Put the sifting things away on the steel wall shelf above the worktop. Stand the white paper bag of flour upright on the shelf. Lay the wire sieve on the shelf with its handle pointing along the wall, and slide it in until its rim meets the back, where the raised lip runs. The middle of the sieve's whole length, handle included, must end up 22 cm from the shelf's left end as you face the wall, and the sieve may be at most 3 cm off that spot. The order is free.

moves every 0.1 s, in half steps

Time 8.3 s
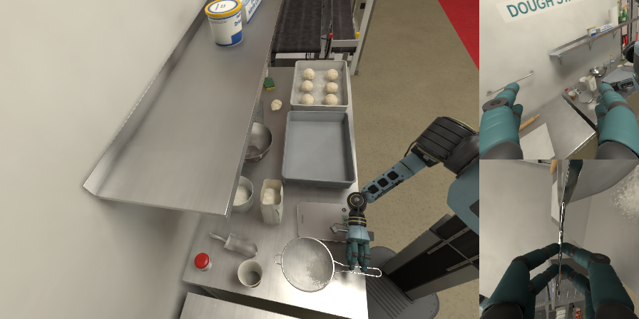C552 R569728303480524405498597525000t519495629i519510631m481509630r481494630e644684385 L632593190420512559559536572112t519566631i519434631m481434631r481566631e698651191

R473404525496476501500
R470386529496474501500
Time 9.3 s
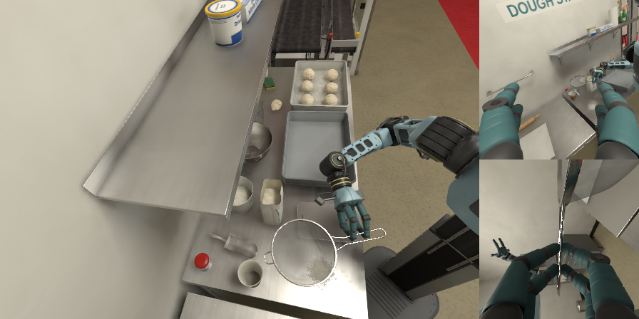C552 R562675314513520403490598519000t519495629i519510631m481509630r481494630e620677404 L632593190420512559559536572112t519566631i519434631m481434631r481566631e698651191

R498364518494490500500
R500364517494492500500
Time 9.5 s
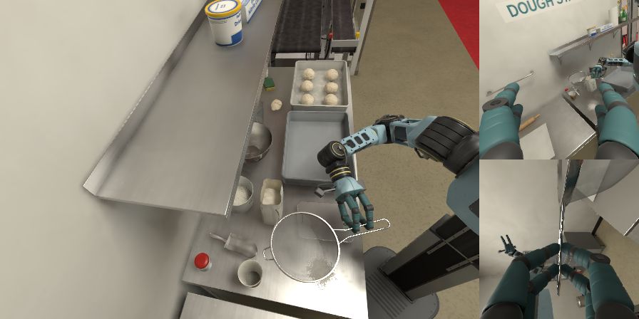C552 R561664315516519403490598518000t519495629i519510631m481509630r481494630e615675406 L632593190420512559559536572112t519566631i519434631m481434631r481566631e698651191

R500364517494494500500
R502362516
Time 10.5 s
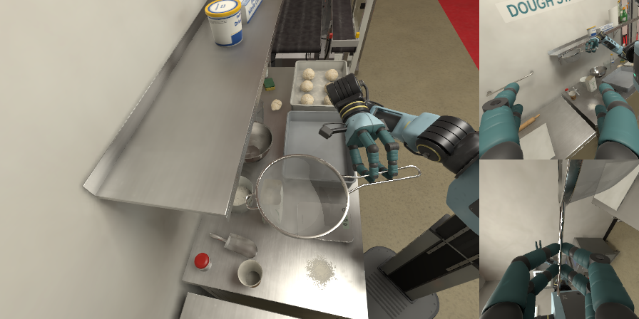C552 R557606319507515401492599514000t519495629i519510631m481509630r481494630e586656411 L632593190420512559559536573112t519566631i519434631m481434631r481566631e698651191

R439392509492542501500
R432412507492546501500
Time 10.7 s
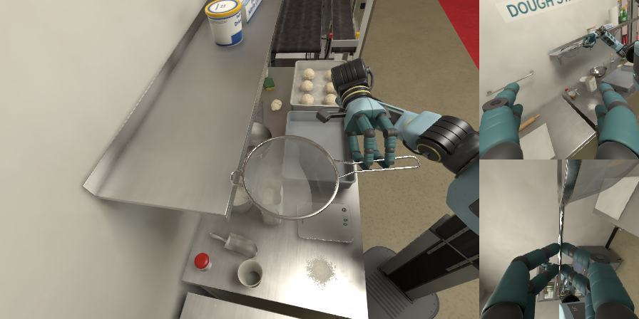C552 R552596320495514401493599514000t519495629i519509631m481509630r481494630e583649412 L632593190420512559559536573112t519566631i519434631m481434631r481566631e698651191

R428428507493548503500
R426444508493550503500
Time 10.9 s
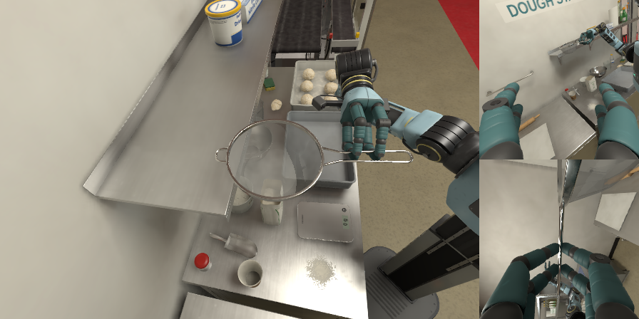C552 R545590320482512402495599513000t519495629i519509631m481509630r481494630e581644412 L632593190420512559559536572112t519566631i519434631m481434631r481566631e698651191

R426456508495550504500
R425464510495550504500
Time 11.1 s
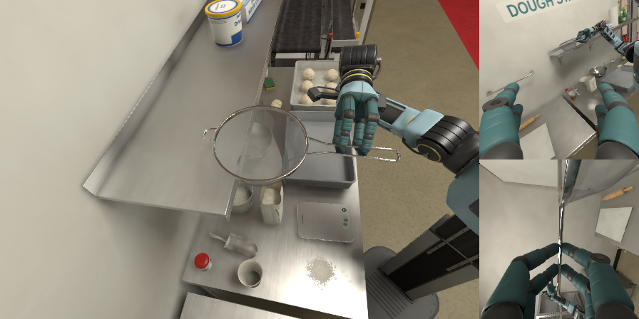C552 R538585321468511406496599513000t519495629i519509631m481509630r481494630e580640412 L632593190420512559559536572112t519566631i519434631m481434631r481566631e698651191

R425470512497548503500
R425476512497548503500
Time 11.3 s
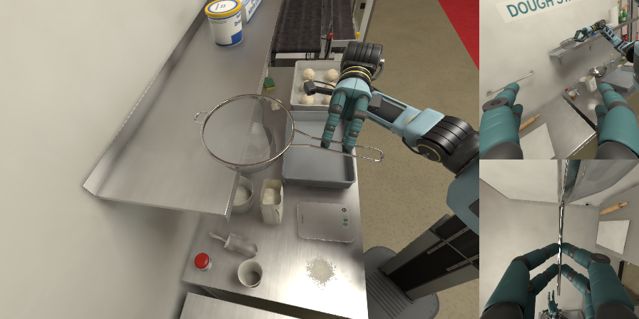C552 R532583321455510411498599513000t519495629i519509631m481509630r481494630e579637412 L632593190420512559559536572112t519566631i519434631m481434631r481566631e698651191

R425478512497550503500
R425482512497550503500
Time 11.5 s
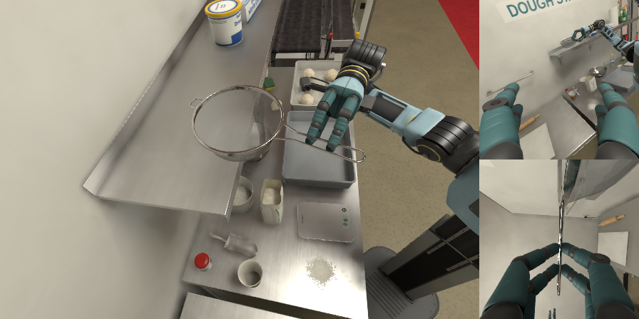C552 R525581322443510418499599512000t519495629i519509631m481509630r481494630e578634411 L632593190420512559559536572112t519566631i519434631m481434631r481566631e698651191

R426482514497550503500 L503500501
R425484517497548503500
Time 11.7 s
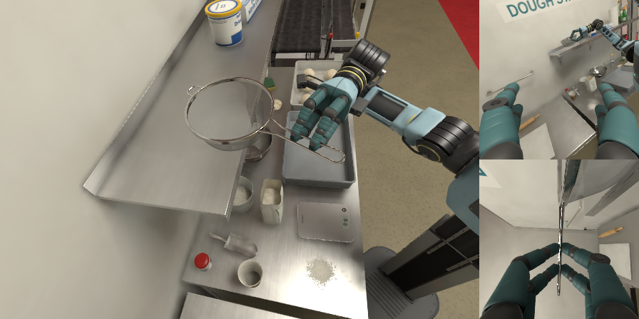C552 R518579323432509427500599512000t519495629i519509631m481509630r481494630e576631411 L632593190420512559559536572112t519566631i519434631m481434631r481566631e698651191

R425486517497548503500
R423490517500550504500
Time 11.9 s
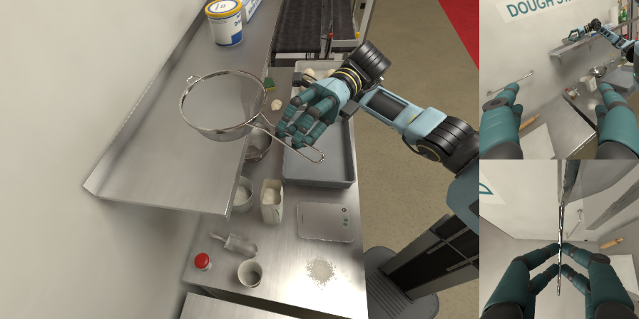C552 R511578324423508437502599511000t519495629i519509631m481509630r481494630e575627410 L632593190420512559559536573112t519566631i519434631m481434631r481566631e698651191

R423490517500550504500
R423492517500550504500
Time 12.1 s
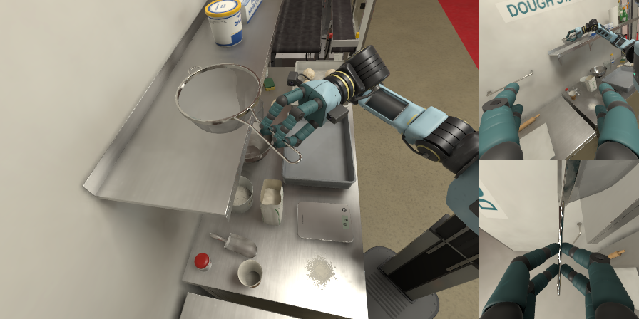C552 R506578325416507446502599510000t519495629i519509631m481509630r481494630e573623408 L632593190420512559559536573112t519566631i519434631m481434631r481566631e698651191

R423492517500548504500
R422494520500548504500e473450463
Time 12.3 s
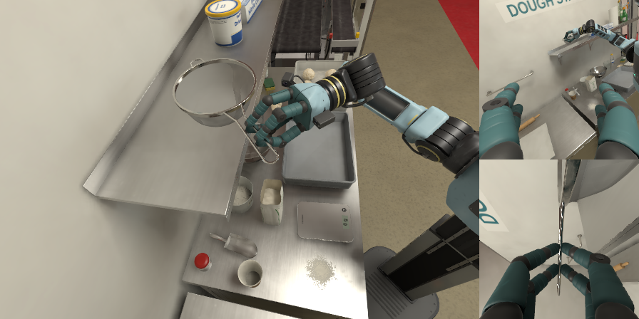C552 R498577327408506461503600509000t519495629i519509631m481509630r481494630e571618406 L632593190420512559559536573112t519566631i519434631m481434631r481566631e698651191

R420496521499550503500e468452457
R416498522499550503500
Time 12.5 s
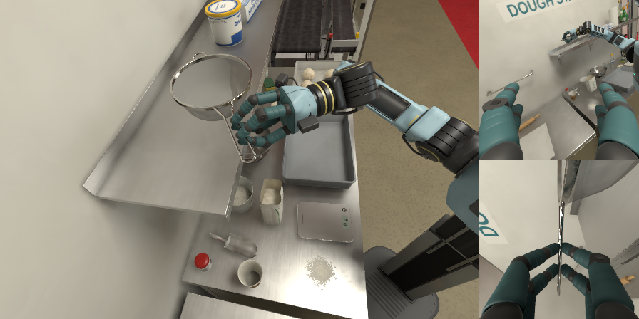C552 R491576329403506474503600509000t519495629i519509631m481508630r481494630e569614402 L632593190420512559559536573112t519566631i519434631m481434631r481566631e698651191

R414502521501550504500
R412506522501548504500
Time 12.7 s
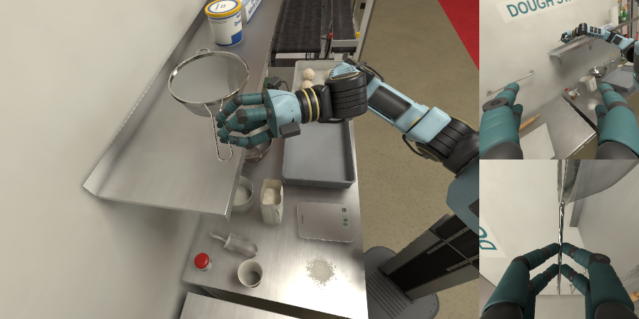C552 R485576330401505485504600508000t519495629i519509631m481509630r481494630e566610398 L632593190420512559559536573112t519566631i519434631m481434631r481566631e698651191

R409510525501548504500
R407518526501546504500
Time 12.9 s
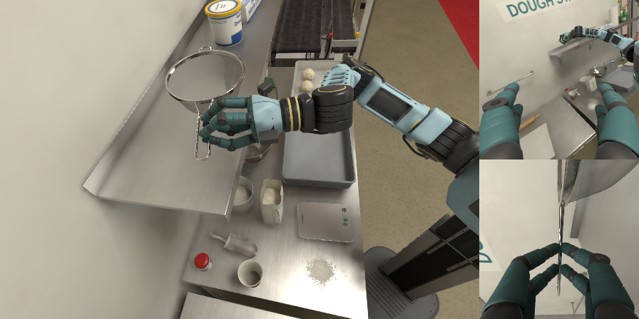C552 R475577332400504502504600507000t519495629i519509631m481509630r481494630e563606393 L631593190420512559559536573112t519566631i519434631m481434631r481566631e698651191

R405526526503542503500
R415538525503530501500
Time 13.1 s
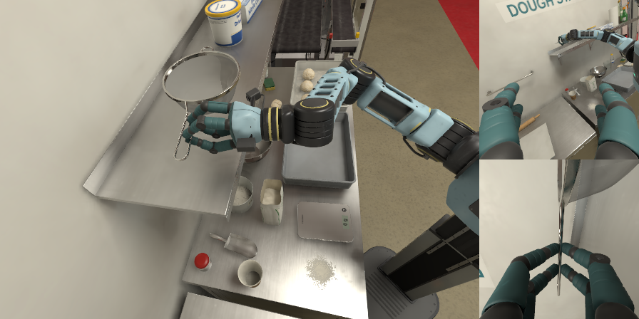C552 R469578334401504512505600506000t519495629i519509631m481509630r481494630e561603386 L632593190420512559559536573112t519566631i519434631m481434631r481566631e698651191

R430544523503518501500e483492462
R444546522e488496475
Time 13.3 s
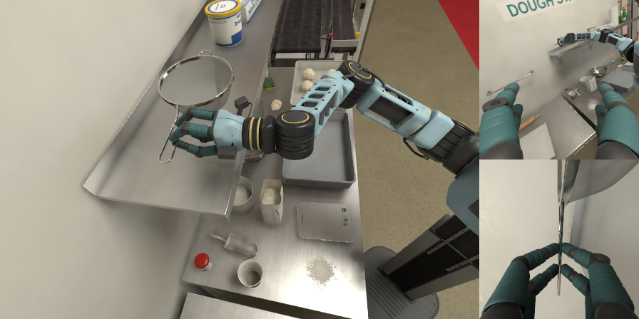C552 R460582335402503521505600506000t519495629i519509631m481508629r481494630e559602383 L631593190420512559559536573112t519566631i519434631m481434631r481566631e698651191

R451544523t500514493m500476486e495492483
R455534522
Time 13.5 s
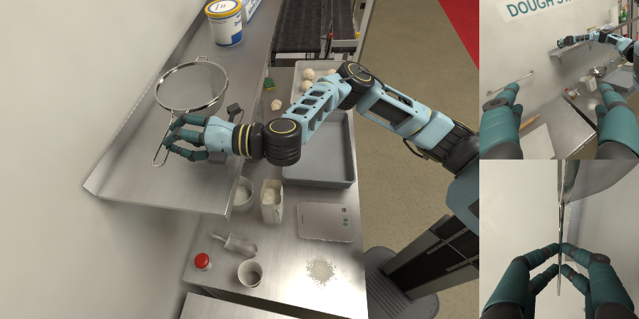C552 R456585336403503522505600506000t519495629i519509631m481509630r481494630e558602381 L631593190420512559559536573112t519566631i519434631m481434631r481566631e698651191

R456522519
R467512515
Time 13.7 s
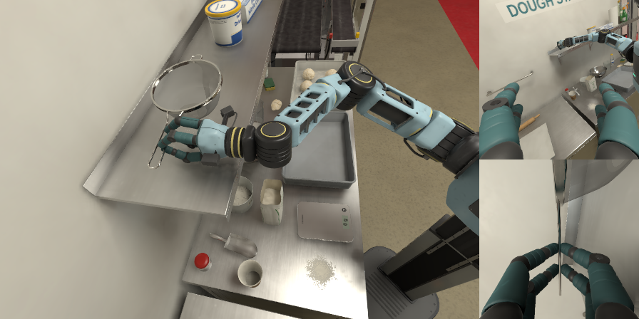C552 R452588338403503523504600507000t519493630i519508630m481509630r481494630e558601380 L632593190420512559559536572112t519566631i519434631m481434631r481566631e698651191

R482506509
Ri500470480
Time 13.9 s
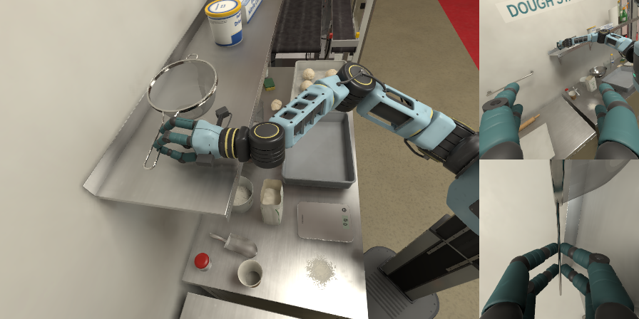C552 R449588339403503523505600507000t518493630i519508630m481509630r481494630e557601379 L632593190420512559559536573112t519566631i519434631m481434631r481566631e698651191

hold
hold
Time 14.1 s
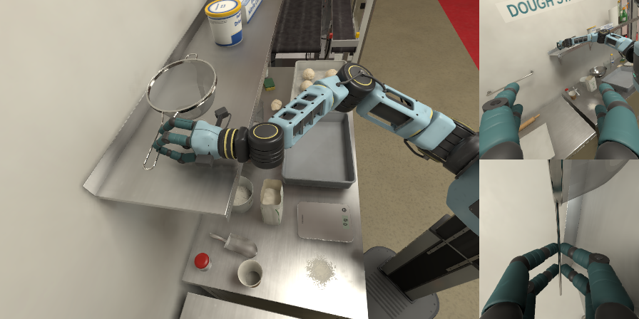C552 R449589339403503523505600508000t518493630i519507630m481509630r481494630e557602379 L632593190420512559559536573112t519566631i519434631m481434631r481566631e698651191

R484500508
R466500513e494488472
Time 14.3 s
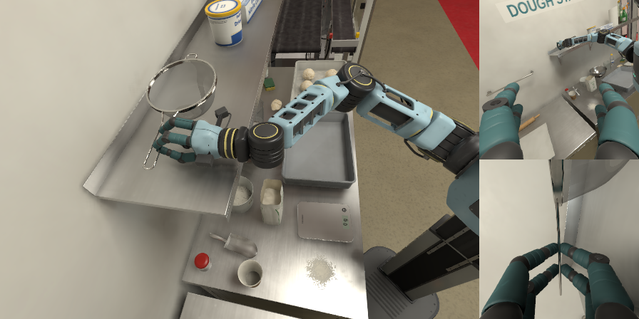C552 R449589339403503523505600508000t518493630i519507630m481509630r481494630e557602378 L632593190420512559559536572112t519566631i519434631m481434631r481566631e698651191

R458502512498500501500e495484465
R460500513
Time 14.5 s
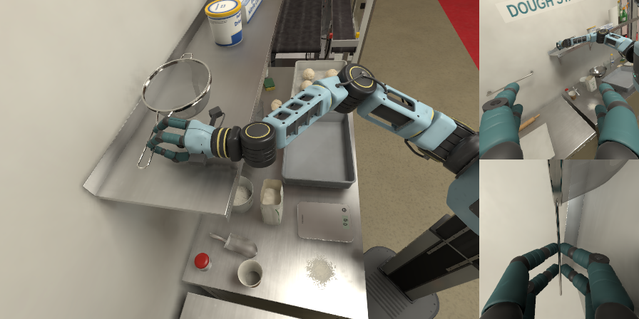C552 R445589340403503523505600508000t518493630i519507630m481509630r481494630e557600375 L632593190420512559559536572112t519566631i519434631m481434631r481566631e698651191

R468500511
R474498510i500471481
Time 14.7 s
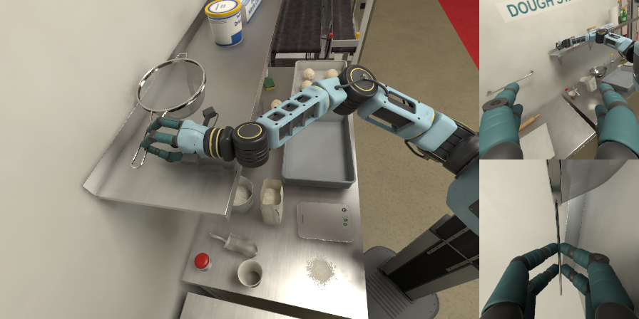C552 R441589341403503523505600507000t518493630i519507630m481509630r481494630e556600373 L632593190420512559559536573112t519566631i519434631m481434631r481566631e698651191

R476498509
R478500509
